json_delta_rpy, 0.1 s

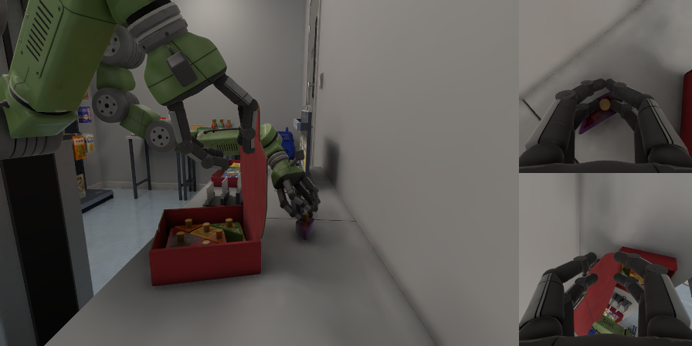R 541 -210 1029, 37 38 -85, -80 -33 -50, 24, tips 18 -20 146, 18 20 147, -18 20 147, -18 -20 146. L 644 114 827, 53 -53 -66, -71 -71 0, 0, tips 18 6 147, 18 -8 147, -18 -16 147, -18 15 147. Base. Camera 654 -579 1083, -19 96 -23, 98 20 1

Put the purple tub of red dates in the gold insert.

{"left": {"position": {"x": -7.9, "y": -7.9, "z": 5.6}, "rotation": {"roll": 0.0, "pitch": 0.0, "yaw": -3.5}, "thumb": {"thumb_x": 0.0, "thumb_y": 2.1, "thumb_z": 0.9}, "index": {"index_x": 0.0, "index_y": -2.5, "index_z": 0.9}, "middle": {"middle_x": 0.0, "middle_y": -2.7, "middle_z": 0.8}, "ring": {"ring_x": 0.0, "ring_y": 3.7, "ring_z": 0.8}}}
